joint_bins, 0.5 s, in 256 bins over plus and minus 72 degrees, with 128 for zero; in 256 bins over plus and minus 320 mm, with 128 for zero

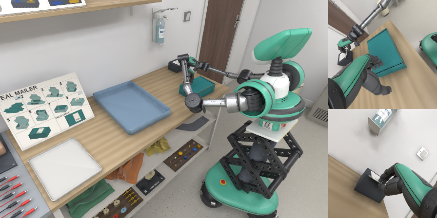R joints 71 6 -29 37 -31 -10 57, 871 -154 861, 74 4 -67, 67 6 74, 1, tips 15 41 123, 21 57 125, 4 58 125, -13 55 122, -27 55 109. L joints 77 32 -43 85 80 -98 -39, 566 139 909, -4 18 -98, -16 97 18, 72, tips 15 -3 124, 21 -90 126, 4 -90 125, -13 -91 121, -28 -92 108. Torso joints 167. Base. Camera -244 1136 1643, 57 -55 -61, -66 -75 5

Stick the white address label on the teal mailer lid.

128 128 127 128 129 128 128 0 128 127 129 128 127 128 128 128 128 128 128 128 128 128 128 128 128 128 128 128 128 128 190 128 128 128 128 128 128 128 128 128 128 128 128 128 128 128 128 128 128 128
